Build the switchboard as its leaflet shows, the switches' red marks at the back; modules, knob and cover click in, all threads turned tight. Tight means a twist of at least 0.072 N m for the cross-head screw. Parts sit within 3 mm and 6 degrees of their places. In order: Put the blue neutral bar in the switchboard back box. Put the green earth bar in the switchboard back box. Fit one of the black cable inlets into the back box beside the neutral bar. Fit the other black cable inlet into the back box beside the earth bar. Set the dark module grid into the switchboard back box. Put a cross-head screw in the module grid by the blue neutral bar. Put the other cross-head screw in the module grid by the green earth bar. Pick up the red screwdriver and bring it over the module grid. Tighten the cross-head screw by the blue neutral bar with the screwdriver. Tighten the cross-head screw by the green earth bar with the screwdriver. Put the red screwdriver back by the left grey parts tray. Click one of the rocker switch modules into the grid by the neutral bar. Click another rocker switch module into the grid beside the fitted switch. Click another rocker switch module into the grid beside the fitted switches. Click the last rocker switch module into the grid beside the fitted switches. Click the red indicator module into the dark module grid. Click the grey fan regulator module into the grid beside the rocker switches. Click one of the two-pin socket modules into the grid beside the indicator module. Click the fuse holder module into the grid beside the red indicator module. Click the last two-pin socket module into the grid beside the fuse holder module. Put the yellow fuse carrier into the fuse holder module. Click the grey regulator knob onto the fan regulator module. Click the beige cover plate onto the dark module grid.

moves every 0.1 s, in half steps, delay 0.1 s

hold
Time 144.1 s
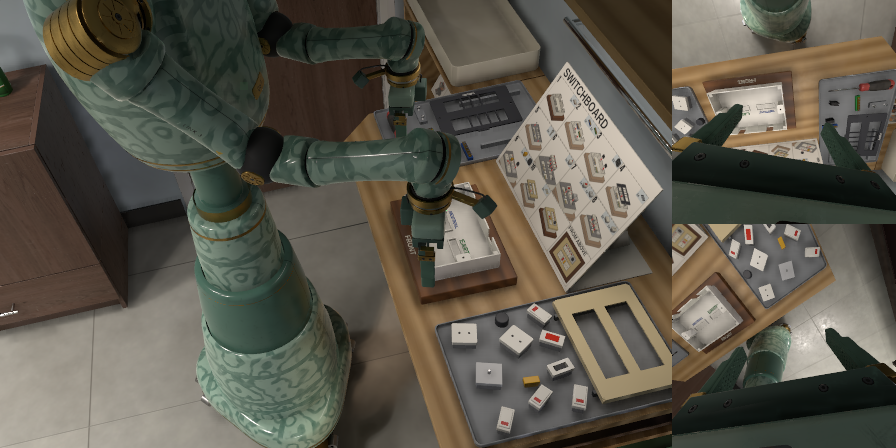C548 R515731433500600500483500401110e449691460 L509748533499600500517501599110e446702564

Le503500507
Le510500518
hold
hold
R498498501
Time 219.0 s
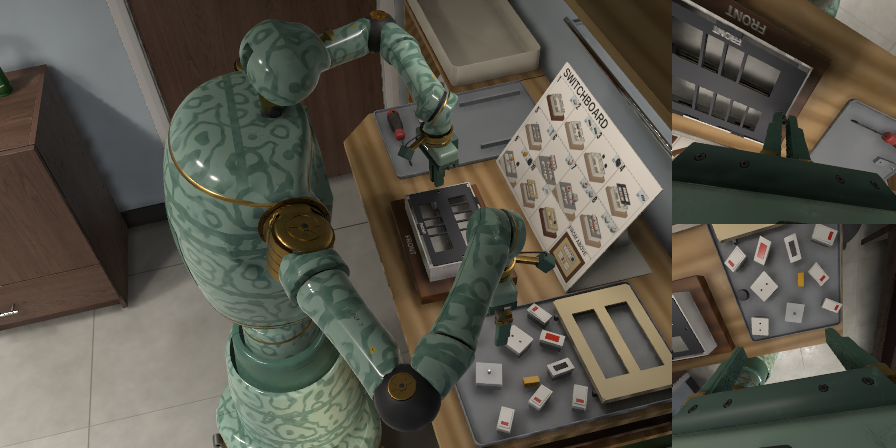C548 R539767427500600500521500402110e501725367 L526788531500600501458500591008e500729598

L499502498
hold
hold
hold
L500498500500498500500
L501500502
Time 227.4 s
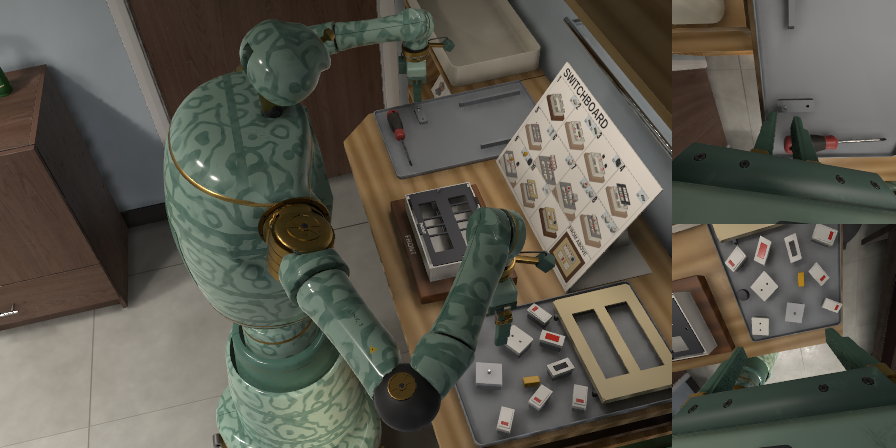C548 R539767427500600500521500402110e501726367 L522800625500600500495500400021e450750625

L502534499
L503538501502502499500
L502532499
L500518500
L499506498
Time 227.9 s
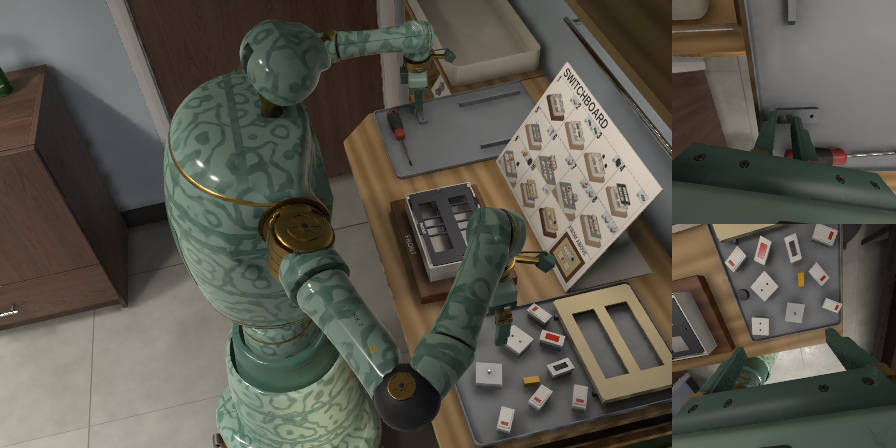C548 R539767427500600500521500402110e501726367 L523808625500600500493500400021e450754623

hold
hold
hold
L500500500500500500479
hold
hold
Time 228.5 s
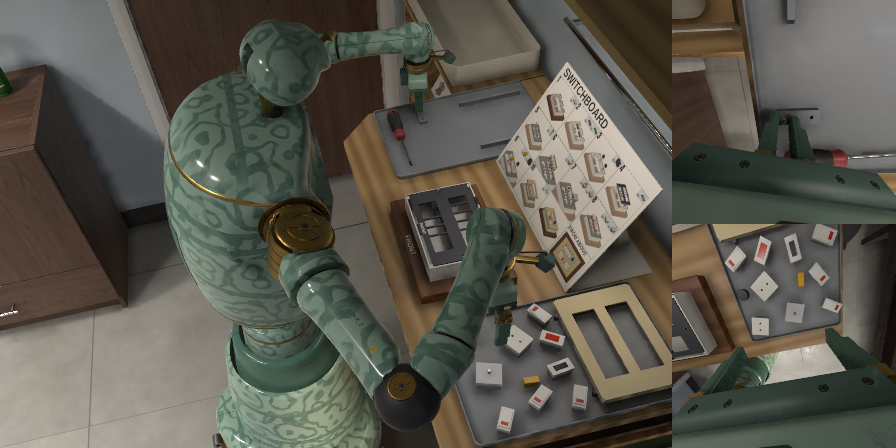C548 R539767427500600500521500402110e501726367 L523808625500600501493501400008e450754623

hold
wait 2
L499488498
L499476498
L498456496
L499442492498496501500
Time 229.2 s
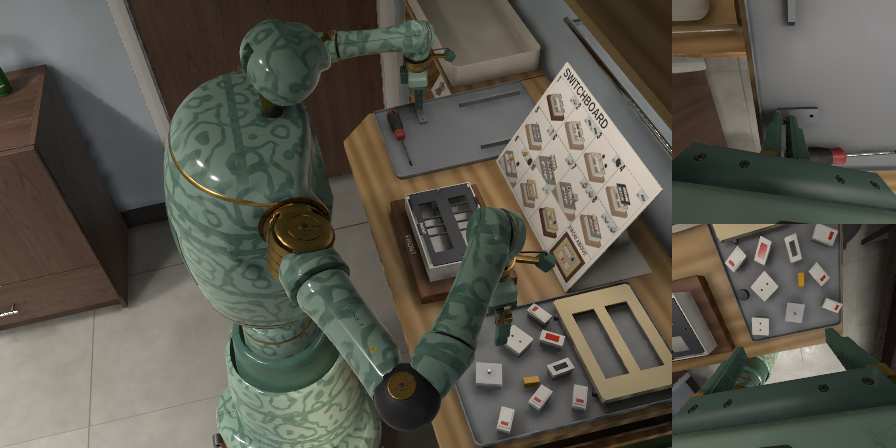C548 R539767427500600500521500402110e501726367 L523805625501600500493500400008e450752624

L502444473498482501500
L505456450501466502500
L506468423501452502500
L508478403498440501500
L509486394497434499500
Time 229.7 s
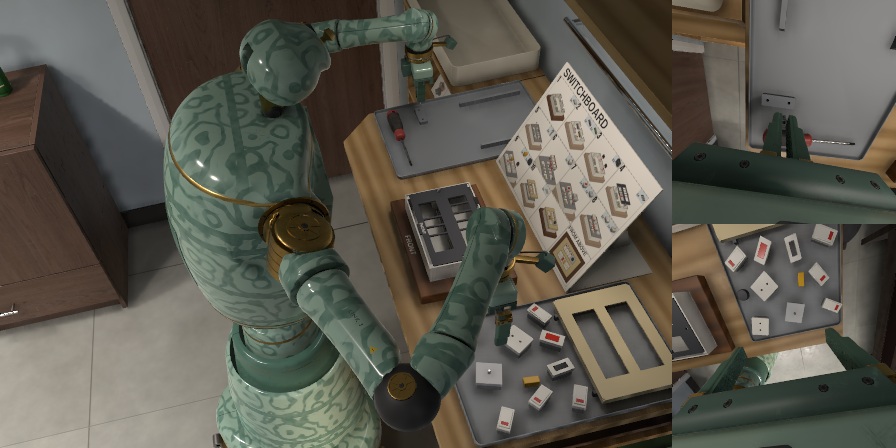C548 R539767427500600500521500402110e501726367 L524793612500600501522501402008e455747625

L510488391497432499500
L509486389498430501500
L510486391500430500500
L510486391500430500500
L510486391497432499500
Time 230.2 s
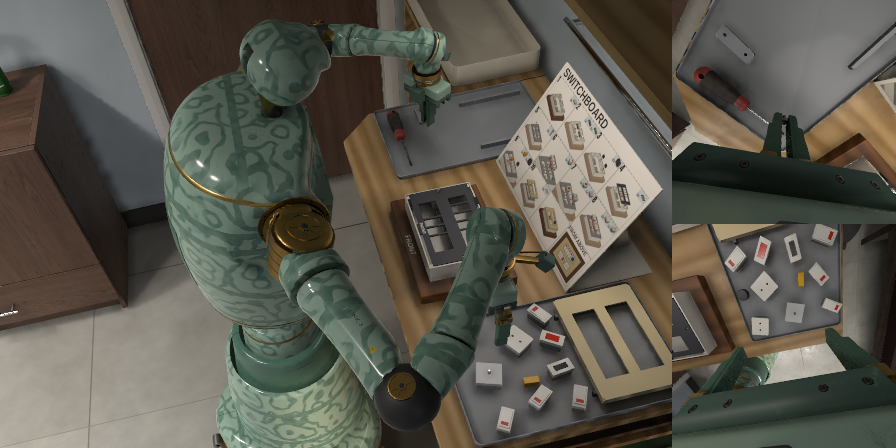C548 R539767427500600500521500402110e501726367 L527790583500600501575501434008e468746621

L510486391497432499500
L509486389498430501500e571488458
L510486391500430500500e574486450
L510486391499430498500
L508490392499430498500
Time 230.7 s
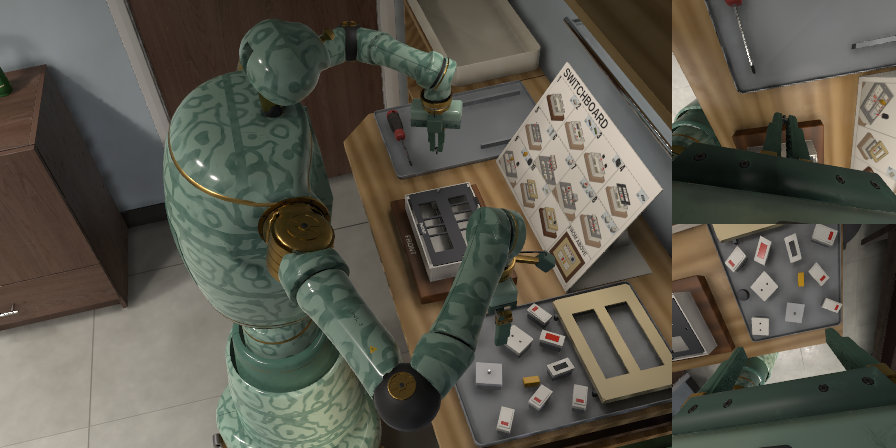C548 R539767427500600500521500402110e501725367 L529787553500600501600500492008e488741609

L508492392497432499500
L510494391497432499500
L510496391497430499500e560480422
L510498391499430498500e555482415
L510500391497430499500
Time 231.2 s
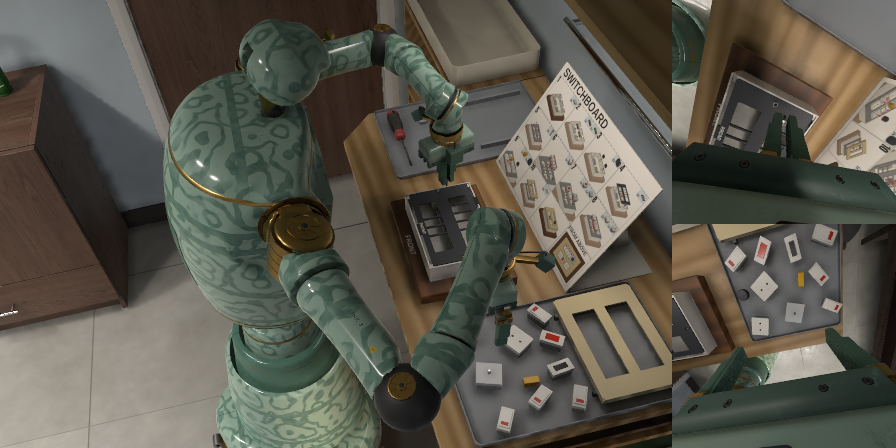C548 R539767427500600500521500402110e501726367 L531785524500600501585500553008e505734588

L511498389497430499500
L509498389497432499500
L510498391498432496500
L511500395497432497500e519486403
L509504409497442497500e510496413
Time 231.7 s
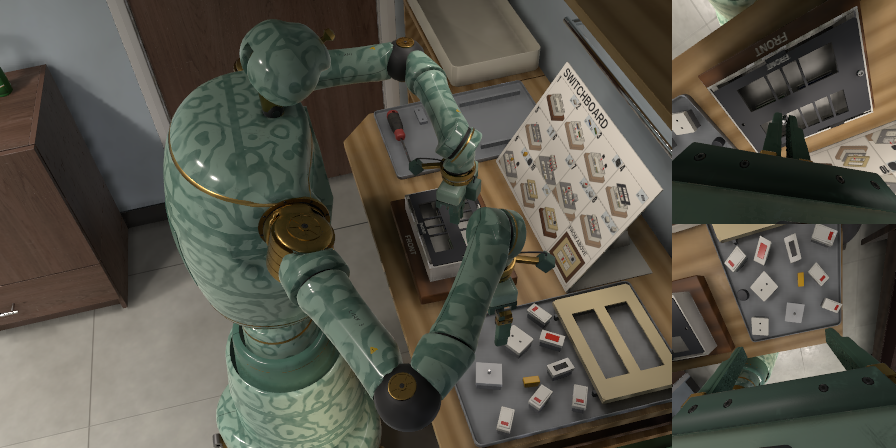C548 R539767427500600500521500402110e501726367 L534785495500600501537499593008e514727562

L507510430497456499500
L503512457497474499500
L501510482497488499500
L500506496
hold
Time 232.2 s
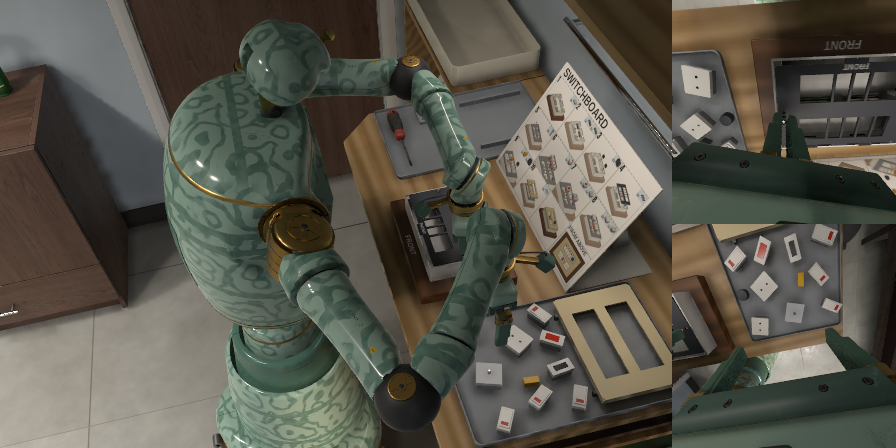C548 R539767427500600500521500402110e501726367 L535788482500600500509500600008e514728551

L500500500
hold
hold
L498504501
L498508501498500501500
L498510501
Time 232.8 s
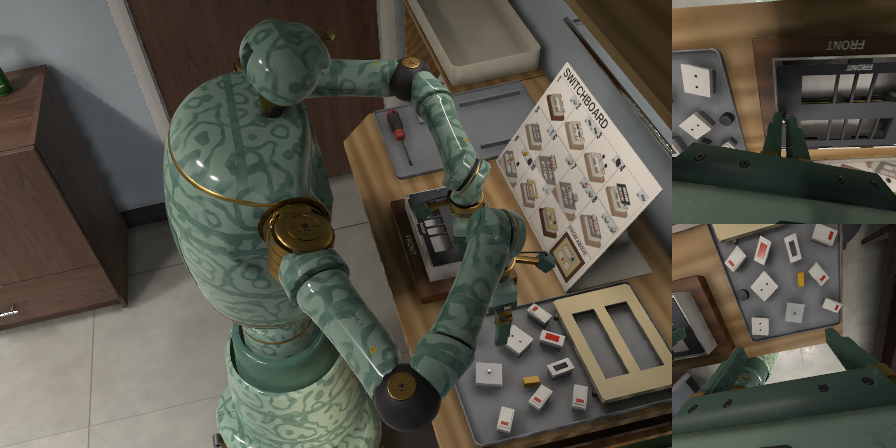C548 R539767427500600500521500402110e501726367 L535789482500600499509501600008e514729552

L498508501
L498506501
L498506501
L498506501
L500506500
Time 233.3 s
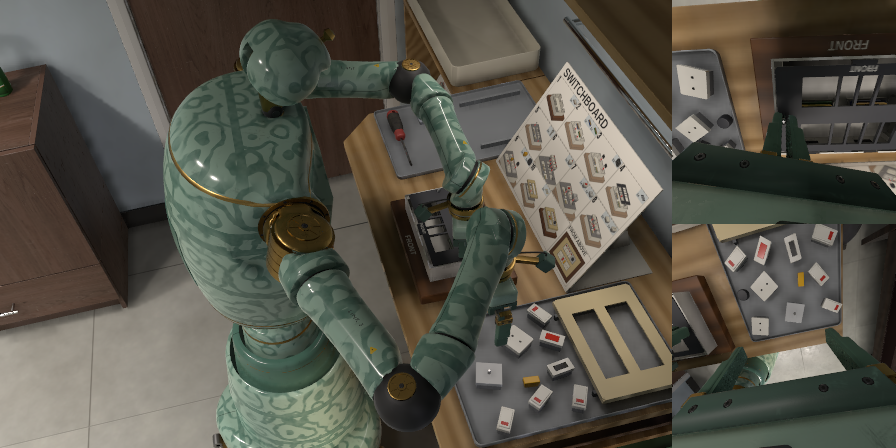C548 R539767427500600500521500402110e501726367 L535791482499600499509501600008e514730552

L500508500
L500512500
L500500500
hold
hold
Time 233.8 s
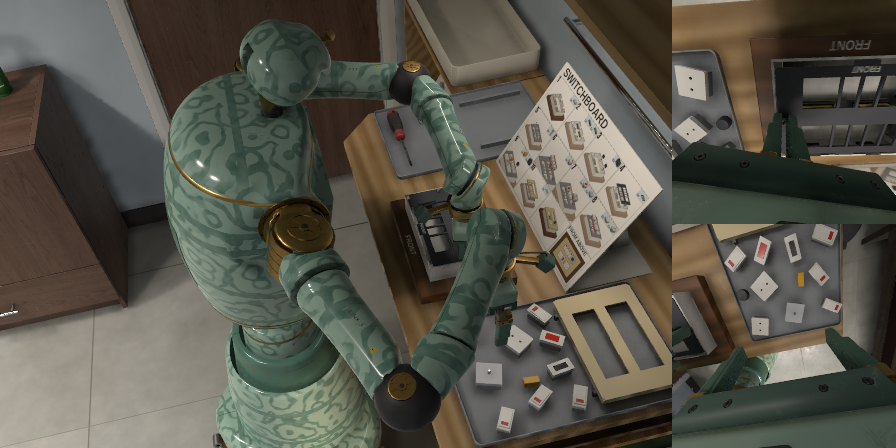C548 R539767427500600500521500402110e501726367 L535791482499600499509501600008e514731552

hold
hold
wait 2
L503500501
hold
L502500499
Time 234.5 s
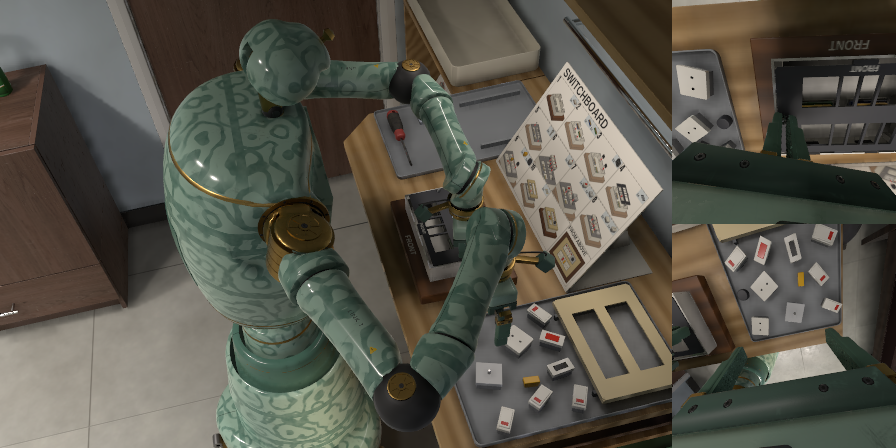C548 R539767427500600500521500402110e501726367 L535791482499600499509501600008e514731552

hold
L499500498
hold
L497500499
L496500502
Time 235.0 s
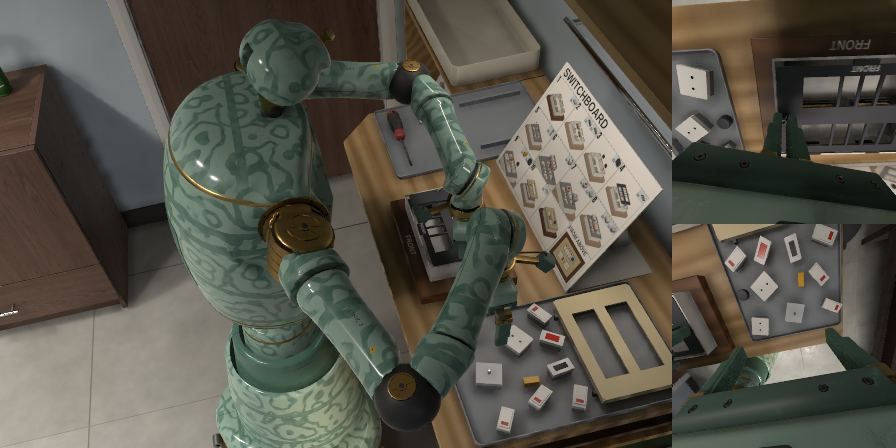C548 R539767427500600500521500402110e501726367 L535791482499600499509501600008e514731552

L497500503
hold
L501498502
hold
hold
